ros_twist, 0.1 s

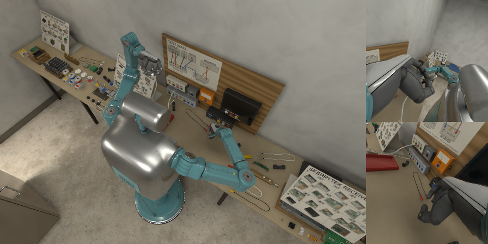R 412 -198 179, -14 22 -96, 84 54 0, 11, tips 18 29 107, 17 66 108, 7 43 74. L 266 100 671, -66 -56 -50, -65 76 0, 0, tips 18 -35 106, 20 -56 108, 7 -45 62. Base. Camera -267 -432 1418, 45 30 -84, 56 -83 1

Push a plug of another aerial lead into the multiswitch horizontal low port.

right_twist: {linear: {x: 0.000, y: 0.000, z: 0.000}, angular: {x: 0.00, y: 0.00, z: 0.00}}
right_gripper: {position: 0.011}
right_thumb: {thumb_x: 0.000, thumb_y: 0.000, thumb_z: 0.000}
right_index: {index_x: 0.000, index_y: 0.000, index_z: 0.000}
right_middle: {middle_x: 0.000, middle_y: 0.000, middle_z: 0.000}
left_twist: {linear: {x: 0.000, y: 0.000, z: 0.000}, angular: {x: 0.00, y: 0.00, z: 0.00}}
left_gripper: {position: 0.000}
left_thumb: {thumb_x: 0.000, thumb_y: 0.000, thumb_z: 0.000}
left_index: {index_x: 0.000, index_y: 0.000, index_z: 0.000}
left_middle: {middle_x: 0.000, middle_y: 0.000, middle_z: 0.000}
cmd_vel: {linear: {x: 0.004, y: -0.225}, angular: {z: 0.00}}
